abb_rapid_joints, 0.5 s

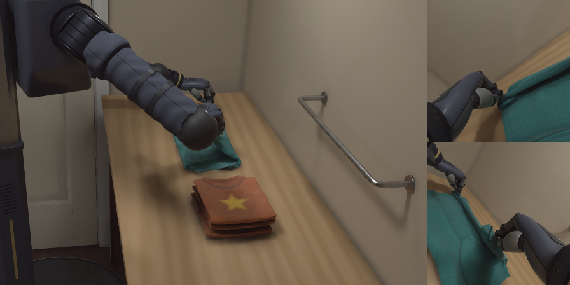R joints 46 52 -89 122 -18 -57 89, 494 -125 95, 43 13 -90, 87 23 44, 0, tips 15 43 125, 22 52 126, 4 50 127, -12 47 122, -28 49 109. L joints 24 26 -38 82 12 -24 26, 653 144 41, 46 -16 -87, -83 28 -49, 0, tips 13 -49 124, 22 -47 125, 3 -52 127, -13 -47 122, -28 -49 110. Torso joints 737. Camera -372 -1442 864, 49 74 -46, 85 -52 7
T_ROB_R: MoveAbsJ [46.2,51.7,-88.8,121.5,-17.7,-56.7,89.3], vmax, fine, tool0;
T_ROB_R: g_MoveTo 0.0;
T_ROB_R: Set_thumb [15.1,43.2,125.0];
T_ROB_R: Set_index [22.1,52.2,125.9];
T_ROB_R: Set_middle [4.1,49.8,126.8];
T_ROB_R: Set_ring [-12.3,47.2,121.7];
T_ROB_R: Set_little [-27.9,48.5,109.1];
T_ROB_L: MoveAbsJ [24.1,26.4,-38.1,82.3,11.6,-23.6,25.9], vmax, fine, tool0;
T_ROB_L: g_MoveTo 0.0;
T_ROB_L: Set_thumb [13.0,-48.7,123.7];
T_ROB_L: Set_index [21.8,-46.9,124.5];
T_ROB_L: Set_middle [2.6,-52.1,127.1];
T_ROB_L: Set_ring [-12.8,-46.9,121.9];
T_ROB_L: Set_little [-27.9,-48.9,109.5];
Set_torso [737.3];

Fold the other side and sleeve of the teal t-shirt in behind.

T_ROB_R: MoveAbsJ [41.2,53.4,-89.7,119.0,-28.9,-48.0,93.3], vmax, fine, tool0;
T_ROB_R: Set_thumb [22.3,88.5,95.9];
T_ROB_R: Set_index [18.4,26.0,111.4];
T_ROB_R: Set_middle [5.3,33.7,117.0];
T_ROB_R: Set_ring [-12.6,46.7,121.7];
T_ROB_L: MoveAbsJ [19.3,24.5,-33.8,82.6,5.9,-18.4,26.5], vmax, fine, tool0;
T_ROB_L: g_MoveTo 0.5;
T_ROB_L: Set_thumb [21.5,-90.6,96.6];
T_ROB_L: Set_index [17.4,-23.3,110.7];
T_ROB_L: Set_middle [5.6,-35.4,118.0];
T_ROB_L: Set_ring [-12.7,-47.2,121.9];
